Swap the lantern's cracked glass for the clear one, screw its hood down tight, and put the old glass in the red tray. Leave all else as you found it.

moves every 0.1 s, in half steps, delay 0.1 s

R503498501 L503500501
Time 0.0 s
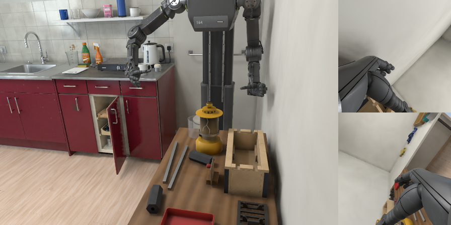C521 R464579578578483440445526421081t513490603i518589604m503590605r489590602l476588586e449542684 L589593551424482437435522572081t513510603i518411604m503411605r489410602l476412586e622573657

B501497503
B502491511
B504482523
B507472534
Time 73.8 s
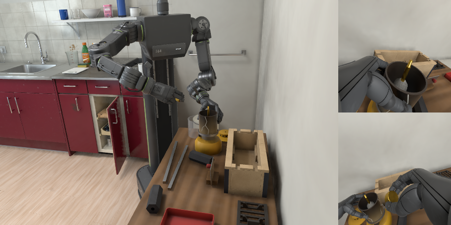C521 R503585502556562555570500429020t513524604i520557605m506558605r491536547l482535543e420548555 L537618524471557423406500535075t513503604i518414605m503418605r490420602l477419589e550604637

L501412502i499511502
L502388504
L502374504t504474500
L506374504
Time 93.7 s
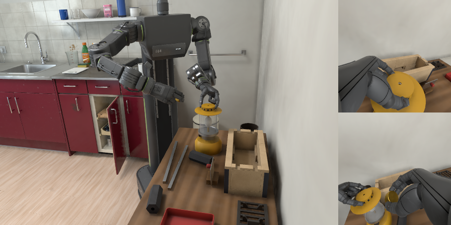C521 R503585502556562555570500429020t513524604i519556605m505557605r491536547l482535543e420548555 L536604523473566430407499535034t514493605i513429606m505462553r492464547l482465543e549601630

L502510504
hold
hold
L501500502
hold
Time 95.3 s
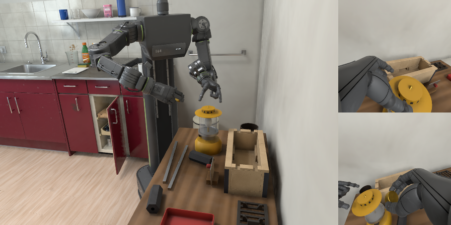C521 R503585502556562555570500429020t513524604i519556605m505557605r491536547l482535543e420548555 L540598532473566430407499536056t513507604i513414605m505464558r492466550l482466545e552603636

L513592540473500509500t500501500r500500502l501500501e536512589
Rt501516495i499492498m500493498 L509592531475500508500r500500503l501501503e533506571
L508576523479500507500r500500502
L504552515485500506500r500500502
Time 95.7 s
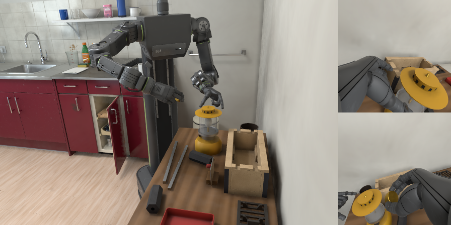C521 R503584502556562555570500429020t513524604i520556605m505557605r491536547l482535543e420548555 L542612539470553420406500535061t513511603i513411604m505464562r492466554l482467548e557606652

hold
hold
L501500502
hold
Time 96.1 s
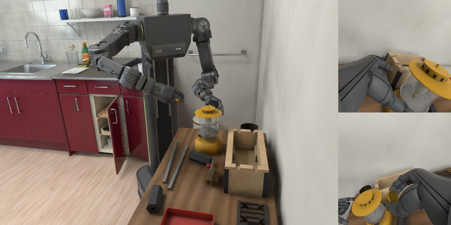C521 R503585502556562555570500429020t512524604i520556605m505558605r491536547l482535543e420548555 L543618541469547417406500535060t513511603i513411604m505464562r492466556l482467550e557607657

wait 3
Li501500500m500499507r500501502
Li503500501m499492525r499500517l501502509
Li504499501m498469539r498483539l500496528
Lm499450533r497456543l496471539
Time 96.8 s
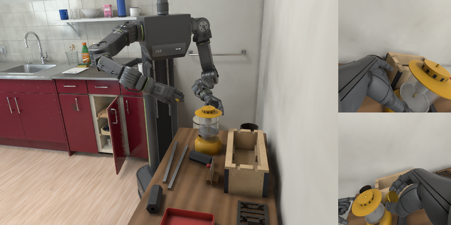C521 R503585502556562555570500429020t512524604i520556605m505558605r491536547l482535543e420548555 L543618540469547417406500535061t513511603i514411604m505463573r492468561l483468552e557607657

Li502500500m499462517r499446526l494447525
Lm500478502r500465507l494452506
Lm500490499r500484498l498476497
Lr500493499l500492497
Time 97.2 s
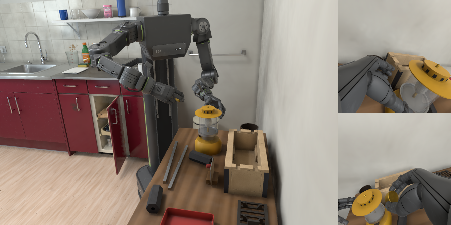C521 R503585502556562555570500429020t512524604i520556605m505558605r491536547l482535543e420548555 L543618540469547417406500535081t513511603i517413605m503417606r490417604l477422590e557607657

R505498507496498502500 L498502494r500495499l500497499
R514500512490490502500t502515496 L489512474l500497498e508494464
R527502517481482506500 L481522451e502492443
R538504523472472510500 L477530436
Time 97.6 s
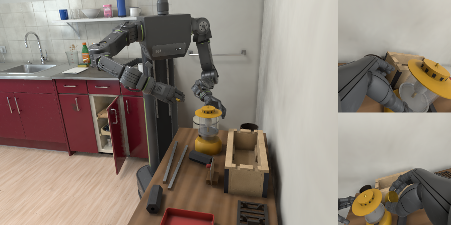C521 R504585503555563555572499430020t512524604i520557605m505558605r491536547l482535543e421548555 L542619539469547417406500535081t513510603i517413605m503411605r490410602l477415587e557606655

R545504529466466512500 L475528432
R549504533463464511500 L474518439
R550504535462462512500 L480508454t500496501i500504500m500505500r500505500l499505502
R551506537462462512500 L489502474i500505500
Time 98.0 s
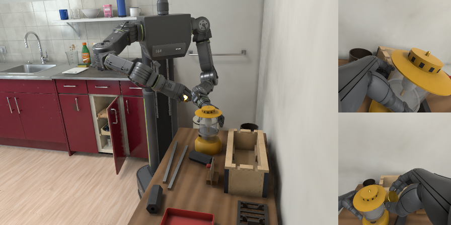C521 R511586507540576551584492446020t513524604i520557605m505558605r491536547l482535543e426546553 L538624527469547417406500535081t513511603i517413605m503411605r490410602l477415587e553605643

R551506537462462512500 L495500489t500495501i500499500m500506500r500505500l500505502
R550504535462464512500 Lt500493500m500505500r500505500l500506502
R549506533462464512500 Lt500498500m500506500r500505500l500505501
R547506534462464514500 L498500501t500498500m500501500r500504500
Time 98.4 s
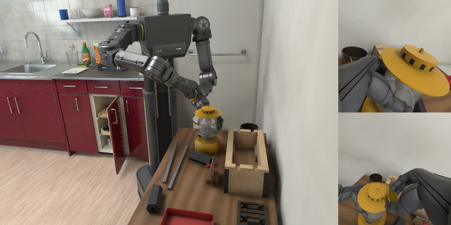C521 R520588513521591536596489473020t513524604i520557605m505558605r491536547l482535543e435544551 L537625523469547417406500535078t512505604i517413605m504417605r490418602l477426592e551604639

R547508534462462514500e547478493 Lt500492502i500504501m500502500l499493497
R548508536462462512500 Lt501484503i500507502m500503501
R547508534463462511500 L498502501t501479502i500508502m500505500
R545512533465462511500 L498504501
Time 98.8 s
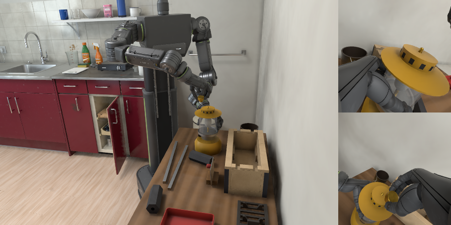C521 R528590518508598519600492495020t513524604i520557605m505558605r491536547l482535543e440541550 L537625523469547417406500535077t512505604i517414605m504418605r490420602l477424591e551604639

R536518528469462509500 L498506501t500481501m500506500
R523526518480466504500 Lr500503500l500498499
R511526511490472502500
hold
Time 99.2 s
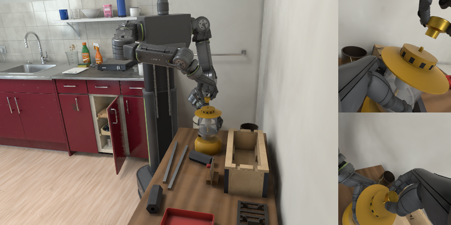C521 R534593522501600501598499519020t513524604i520557605m506558605r491536547l482535543e448541550 L536625523469546417406500535075t513503605i518415606m504417605r490420602l477422591e551604639

hold
hold
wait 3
R497500499
R497500497
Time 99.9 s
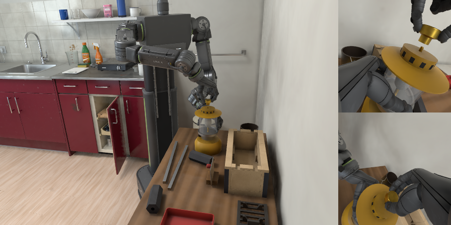C521 R535596522500600500597500526020t513524604i520557605m506558605r491536547l482535543e449542551 L536625523469546417406500535075t514504605i518415606m504417605r490420602l478423591e551604639

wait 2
Lt498483502
hold
R500500500498498501500
R501500497498488501500t502514496i499493498
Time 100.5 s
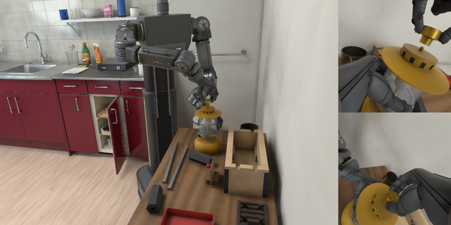C521 R534596522500600500597500526020t513524604i520557605m505558605r491536547l482535543e449543551 L536625523469546417406500535075t513504605i518415606m504418605r490420602l478422591e551604639

R502502495500472500500t502513496m500493498
R502506495500460500500
R501510497500456500500t501513496m500494498
R499510498500456500500
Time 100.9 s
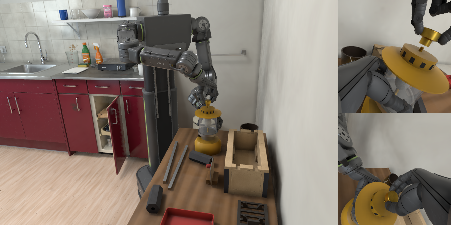C521 R535597521500600500591500542020t513524604i520557605m505558605r491536547l482535543e457544552 L536625523469546417406500535075t513504605i518415606m504418605r490420602l478422591e551604639

R500510500500460500500
R500508500500504500500e503498501
R499504503498562501500e429488482
R497500503498606501500
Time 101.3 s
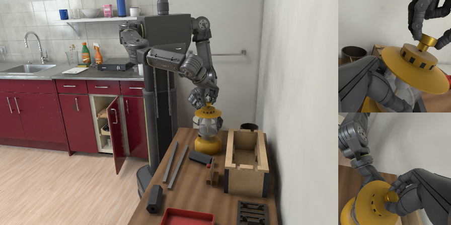C521 R535598521500600500583500556021t513524604i520556605m506557605r491536547l482535543e462545553 L536625523469546417407500535075t513504605i518415606m504418605r490420602l478422590e551604639

R497500503500622500500
R500500504501622497500
R501500506500616496500
R499502509500612496500
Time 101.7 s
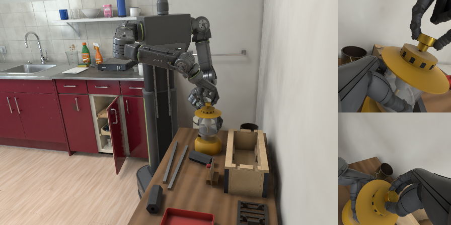C521 R535598521497600499600503492021t513524604i520557605m506557605r491536547l482535543e447538550 L536625523469546417406500535075t514504605i518415606m504418605r490420602l477421590e551604639

R501502506500616496500 Lt497483501r500503501
R502500506500626496500 L500504500
R503500503498632496500
R503500503497636499500e584508512
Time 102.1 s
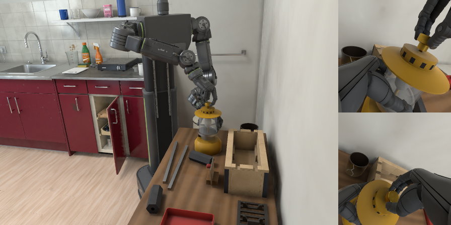C521 R535598521499600501569501428020t511525604i520557605m506559605r491536547l482535543e448531550 L536625523469546417406500535075t513504605i518415606m504418605r490420602l477421590e551604639

R503502503500636500500e613486521 Le499498498
R502500504501628502500e627464533
R502496504499590503500e596464531
R500492504499546503500e553470521
